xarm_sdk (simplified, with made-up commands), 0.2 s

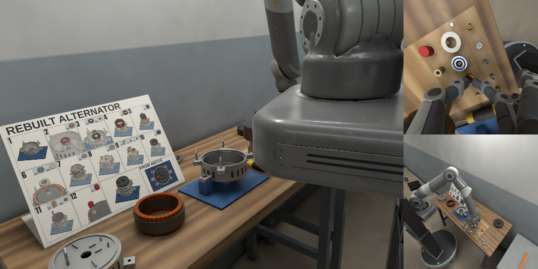R 263 -463 32, 0 0 -100, -71 71 0, 3, tips 0 -14 176, 30 108 170, 0 12 179, -30 107 170. Base. Camera 21 530 433, 47 -82 -31, -88 -48 -7
arm.set_servo_cartesian([263.5, -462.6, 31.7, 179.9, 0.0, -135.0])
arm.set_gripper_position(15)
arm.move_thumb(0.0, -14.1, 175.9)
arm.move_index(30.3, 107.7, 169.7)
arm.move_middle(0.0, 12.0, 178.5)
arm.move_ring(-30.3, 107.0, 170.1)
base.move(0.0, 0.0, 0.0)

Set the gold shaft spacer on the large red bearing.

arm.set_servo_cartesian([263.5, -462.7, 37.5, 179.9, 0.0, -135.0])
arm.set_gripper_position(0)
arm.move_thumb(0.0, -6.7, 172.6)
arm.move_index(30.3, 99.7, 174.7)
arm.move_middle(0.0, -0.9, 173.1)
arm.move_ring(-30.3, 99.0, 175.1)
